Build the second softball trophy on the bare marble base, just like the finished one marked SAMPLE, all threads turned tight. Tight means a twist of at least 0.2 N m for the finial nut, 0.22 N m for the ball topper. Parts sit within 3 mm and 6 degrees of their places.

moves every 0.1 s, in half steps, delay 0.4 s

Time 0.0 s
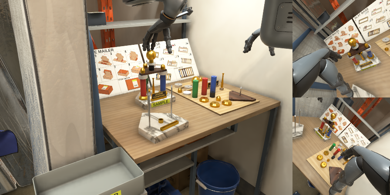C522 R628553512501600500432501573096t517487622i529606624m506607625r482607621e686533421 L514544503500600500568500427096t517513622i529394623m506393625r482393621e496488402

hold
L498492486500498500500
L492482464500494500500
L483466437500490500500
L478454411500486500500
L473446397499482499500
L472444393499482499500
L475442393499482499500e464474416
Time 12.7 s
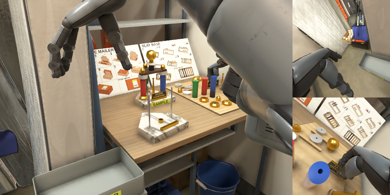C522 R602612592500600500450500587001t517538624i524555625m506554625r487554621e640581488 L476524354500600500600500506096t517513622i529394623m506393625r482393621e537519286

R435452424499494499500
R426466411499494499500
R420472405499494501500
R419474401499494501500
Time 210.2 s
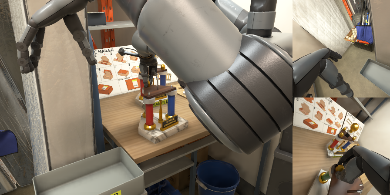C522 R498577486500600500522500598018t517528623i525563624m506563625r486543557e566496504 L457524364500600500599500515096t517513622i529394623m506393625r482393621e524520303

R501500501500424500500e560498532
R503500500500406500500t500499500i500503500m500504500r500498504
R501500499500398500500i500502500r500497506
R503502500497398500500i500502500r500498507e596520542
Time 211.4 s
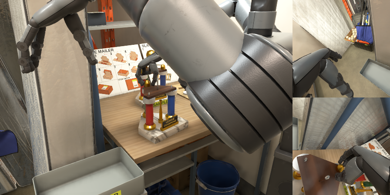C522 R499577487500600502402500521031t517523623i526570624m506570625r487540566e601501519 L457524364500600500599500515096t517513622i529394623m506393625r482393621e524520303

R500500500499426499500e482574533
R501500501499422499500e473578530
R503500500500414500500
R501500499500402500500
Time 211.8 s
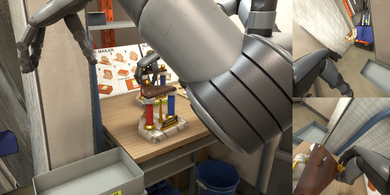C522 R498577487498600501406499466031t517523623i526570624m506571625r487540567e603500518 L457524364500600500599500515096t517513622i529394623m506393625r482393621e524520303

R499500499501396499500
R497500500501396499500e406532486
R499500501500396497500
R501500501501398499500e409514469
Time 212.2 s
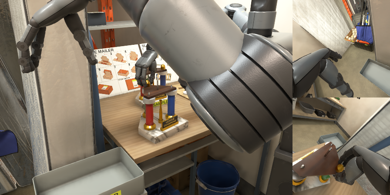C522 R499577487498600501440499420031t517523623i526570624m506571625r487540567e597515524 L457524364500600500599500515096t517513622i529394623m506393625r482393621e524520303

R501502501501414499500
R500500500503436497500e447496472
R500500500503464497500
hold
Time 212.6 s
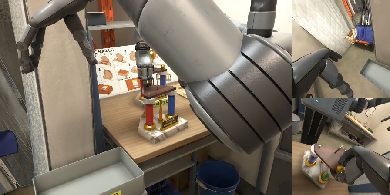C522 R498577487498600499513499401031t517523623i526570624m506571625r487540567e579523522 L457524364500600500599500515096t517513622i529394623m506393625r482393621e524520303

R501500501503498500500
R501500501
hold
Rt500502500i500499500m500497500
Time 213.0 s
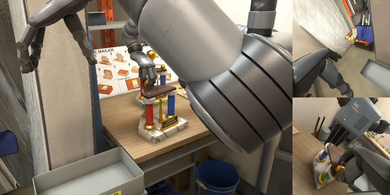C522 R499577487499600499556499417031t517523623i526570624m506571625r487540567e567523517 L457524364500600500599500515096t517513622i529394623m506393625r482393621e524520303

Rt500505500i500496500m500495500
Rm500495500
Rt500504500i500496500m500495500
Rt500503500i500496500m500495500
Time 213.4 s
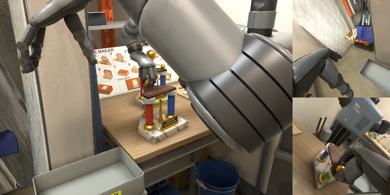C522 R499577487499600500558500419031t517523623i526570624m506570625r487540567e567523517 L457524364500600500599500515096t517513622i529394623m506393625r482393621e524520303

Rt500503500i500496500m500499499
Rt500498500i500496500m500500499
Rt500501500i500501500m500498499
Rt501505499i500499500m500495499r500500499
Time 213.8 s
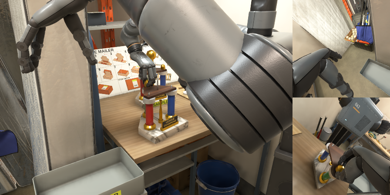C522 R499577487499600500558500419022t517527623i525567624m506566625r487540567e567523517 L457524364500600500599500515096t517513622i529394623m506393625r482393621e524520303

Rt501510498i500496499m500493498r500500497
R500500500500502500500t501506499i500497499m500495499
R501500501500522500500r500500497
R501500501500546500500t500507498m500495498r500500497e535494517
R501500501500572500500t500508498i500497499m500494498r500500497
R501500501499594501500t501509498i500496499r500500497e578480529
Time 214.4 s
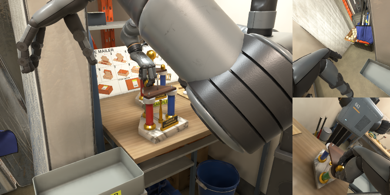C522 R499577487499600500558500419019t517529623i525564625m506564625r487540566e567523517 L457524364500600500599500515096t517513622i529394623m506393625r482393621e524520303

R501500501499604501500t501510498i500495499m500493498r500500497
R501500501501606501500t502511497m500492497e593468518
R501500501501606501500r500501498
R501500501499606501500r500501498e584448496
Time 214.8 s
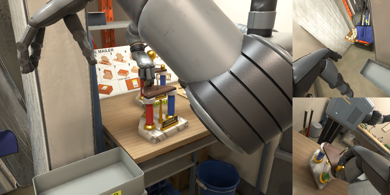C522 R499577487500600500538500407018t517529623i525564624m506564625r487540562e574522520 L457524364500600500599500515096t517513622i529394623m506393625r482393621e524520303

R501500501499594501500t501510497i500494498
R501500501500580503500e543446482
R500500503501572501500r500501499
R500500503500570500500
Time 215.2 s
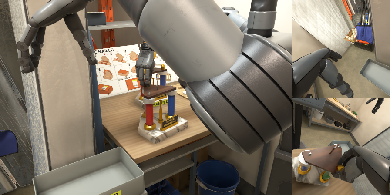C522 R499577487499600501454501411017t517530623i525564624m506564625r487541559e593516524 L457524364500600500599500515096t517513622i529394623m506393625r482393621e524520303

R501500501500570500500e513474488
R501500501501570501500
R501500501501578501500
R501500501501590501500e468494497
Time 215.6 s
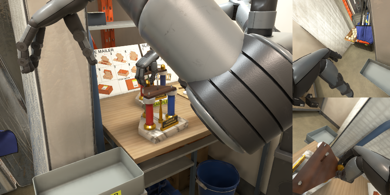C522 R499577487499600501411500455017t517530623i525564624m506563625r487542557e603504521 L457524364500600500599500515096t517513622i529394623m506393625r482393621e524520303

R499500501501598501500
R499500501501604501500e423478481
R500500503500606500500
R500500503500606500500e405474459
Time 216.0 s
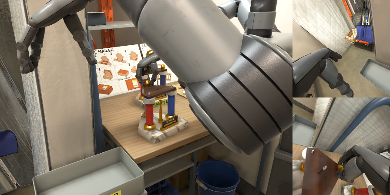C522 R499577487500600501400500499017t517530623i525564624m506563625r486542557e603502519 L457524364500600500599500515096t517513622i529394623m506393625r482393621e524520303

R500498503500606500500
R500498503503606500500
R500498503501592499500e428496457
R501498501501572499500
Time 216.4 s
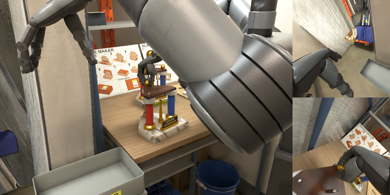C522 R498577486499600500433500574017t517530623i525564624m506562624r486542557e588498516 L457524364500600500599500515096t517513622i529394623m506393625r482393621e524520303

R501498501500544500500
R501498501500518500500
hold
hold
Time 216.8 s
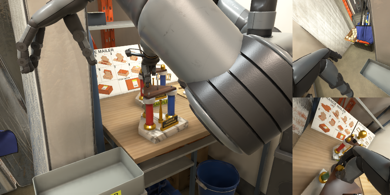C522 R498577486500600500502500600017t517529623i525563624m506562624r486542557e570496506 L457524364500600500599500515096t517513622i529394623m506393625r482393621e524520303

Rt500511497i500496499m500495497r500501500
R501498501500496500500t500505499i500498500m500497499
R501498501500494500500t500499500i500501500m500500501r500499500
R501498501500488500500m500501500r500499500
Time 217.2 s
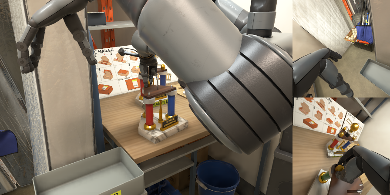C522 R498577486500600500522500597017t517529623i525563624m506562624r486542557e565496504 L457524364500600500599500515096t517513622i529394623m506393625r482393621e524520303

R501500501500478500500t500499500i500502500m500502500
R501500501500464500500t500499500i500502500m500502499
R501500499500448500500t500497500i500503500m500503500
R503500500499426501500t500496500i500503500m500504500e558496531
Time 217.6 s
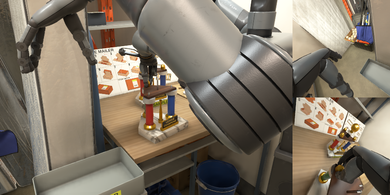C522 R498577486500600500519500598020t517527623i525564624m506563625r486542557e566496504 L457524364500600500599500515096t517513622i529394623m506393625r482393621e524520303

R501500501499408501500m500503500
R503500500500400500500t500499500i500502500m500504500r500499504
R503500500500398500500i500502500r500499505e593520539
R501500499499396501500r500499505
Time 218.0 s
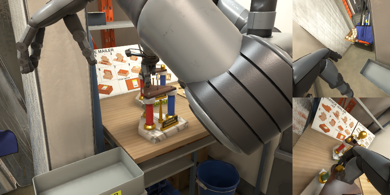C522 R498577486500600501494499600024t517525623i525566624m506565624r487542557e571496507 L457524364500600500599500515096t517513622i529394623m506393625r482393621e524520303

R501500499499398501500i500502500r500499506e585522525
R501500501500404500500r500499505
R501500501500408500500e544498500
R499500501497416500500r500500502
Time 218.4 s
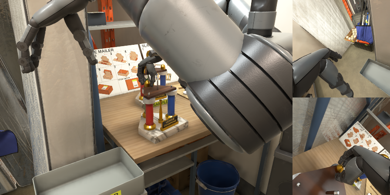C522 R498577487500600501423499564030t517523623i526569624m506570625r487541560e589498516 L457524364500600500599500515096t517513622i529394623m506393625r482393621e524520303

R497498503497428500500
R499498501500436500500
R499498501500434500500e491540519
R500500500500428500500e485576533
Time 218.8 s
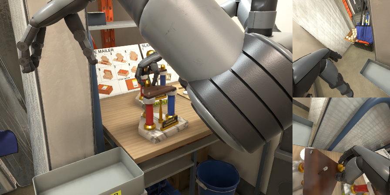C522 R499577487500600502400500505031t517523623i526571624m506570625r487540566e603501519 L457524364500600500599500515096t517513622i529394623m506393625r482393621e524520303

R501502501500422500500e475582532
R501500501500414500500
R500500500499404499500
R499500499499398499500
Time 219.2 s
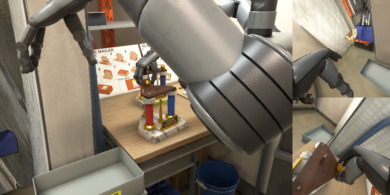C522 R498577487499600501410500456031t517523623i526571624m506570625r487540567e603503520 L457524364500600500599500515096t517513622i529394623m506393625r482393621e524520303

R499500499501396499500e410534488
R500500500501396499500
R501500501501398499500e411518471
R501502501501412499500
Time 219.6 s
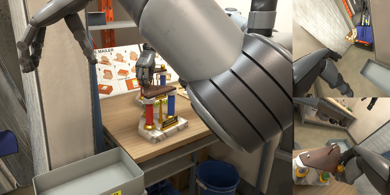C522 R499577487498600500463499407031t517523623i526571624m506570625r487540567e594518525 L457524364500600500599500515096t517513622i529394623m506393625r482393621e524520303

R500500500503432497500e443494471
R500500500503460497500
hold
hold
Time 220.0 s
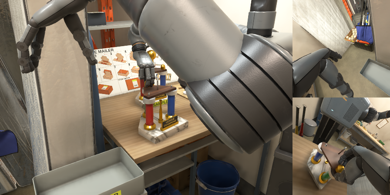C522 R499577487498600498537499407031t517523623i526571624m506570625r487540567e575524521 L457524364500600500599500515096t517513622i529394623m506393625r482393621e524520303

hold
hold
hold
R500500500t500504500i500497500m500495500
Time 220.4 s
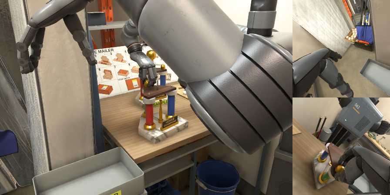C522 R499577487500600499558499419031t517523623i526571624m506570625r487540567e567524517 L457524364500600500599500515096t517513622i529394623m506393625r482393621e524520303

Rt500505500
Ri500497500m500495500
Rt500504500i500497500m500495500
Rt500504500i500497500m500497500
Rt500499500i500497500m500500499
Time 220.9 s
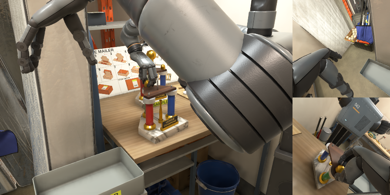C522 R499577487500600499558500419030t517524623i526570624m506569625r487540567e567524517 L457524364500600500599500515096t517513622i529394623m506393625r482393621e524520303

Ri500497500
Ri500497501
Ri500496500
Rt500503500i500500499
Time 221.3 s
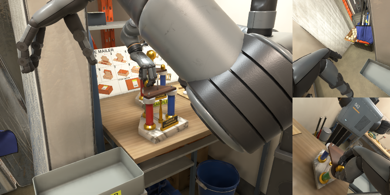C522 R499577487500600499558500419021t517528624i525566624m506565625r487540567e567524517 L457524364500600500599500515096t517513622i529394623m506393625r482393621e524520303

Rt501508499i500499499m500497500r500500498
Rt501507498r500500497
R500500500500508500500i500498499m500497499
R500500500501530501500t500506498i500497499r500500497e522488509
R501500499501556501500t500507498i500496499m500496498r500500497
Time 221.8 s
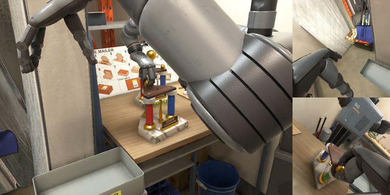C522 R499577487500600499558500419021t517527624i525564624m506566624r487540567e567524517 L457524364500600500599500515096t517513622i529394623m506393625r482393621e524520303

R501498499501582501500
R500498500499598501500r500500497e584480529
R500498500499604501500t501508498
R500500500499606501500t501509498i500495499m500495498r500501497
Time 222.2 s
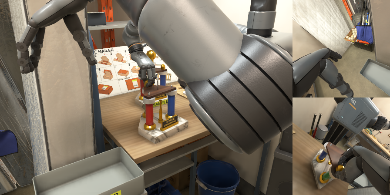C522 R499578487499600500545501411019t517529623i525564624m506565624r487540563e569523518 L457524364500600500599500515096t517513622i529394623m506393625r482393621e524520303

R500500500500606503500t501510498m500494498e588458504
R499500501501600501500r500501498
R499500501501588501500r500501498e553442484
R499500501500578503500i500494498r500501499e531426472
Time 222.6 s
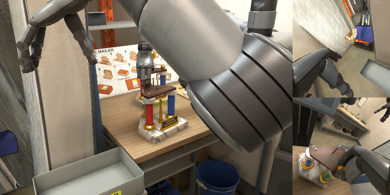C522 R499578487500600501474500403018t516530623i525564624m506565624r487540560e586519523 L457524364500600500599500515096t517513622i529394623m506393625r482393621e524520303

R498500504499572501500r500501499e517422465
R498500504499566501500
R500500503500564500500
R500500503500566500500
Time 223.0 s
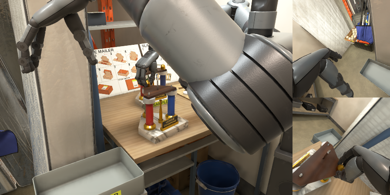C522 R499577487499600501418500443017t517530623i525564624m506565624r487542557e601509522 L457524364500600500599500515096t517513622i529394623m506393625r482393621e524520303

R500500503500576500500
R500500503501586501500e468498497
R498500504501598501500 L501500501
R498498504500604500500e423478476
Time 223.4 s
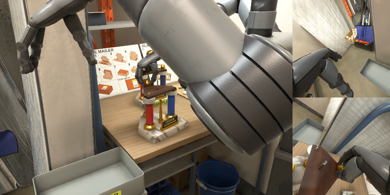C522 R499577486499600501401499489017t517530623i525564624m506564624r486542556e603498517 L457524364500600500599500515096t517513622i529394623m506393625r482393621e524520303

R500500506500606500500
R500500506501606501500e404474455
R500498506500606500500
R501498504500606500500
